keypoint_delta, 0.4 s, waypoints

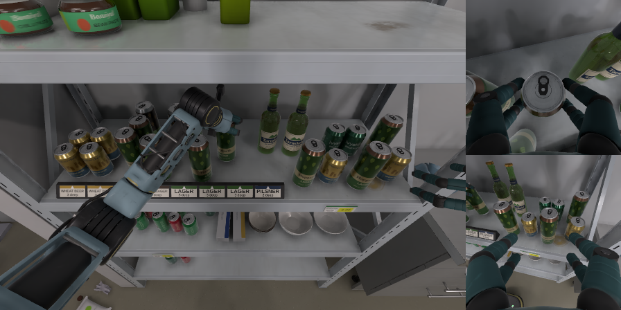R 425 335 260, -18 53 83, 98 0 20, 76, tips 19 -46 131, 19 46 131, -19 46 131, -19 -46 131. L -25 401 531, 21 72 66, 95 -1 -30, 54, tips 19 35 131, 19 -35 131, -19 -36 131, -19 35 131. Base. Head 0 45. Camera 556, 0 71 70, 100 0 0

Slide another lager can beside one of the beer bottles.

R501500500495501499504501501t500500500i500500500m500500500r500500500 L561499526445501528468501488t500484497i500524494m500525494r500475494 B500500500 E500500
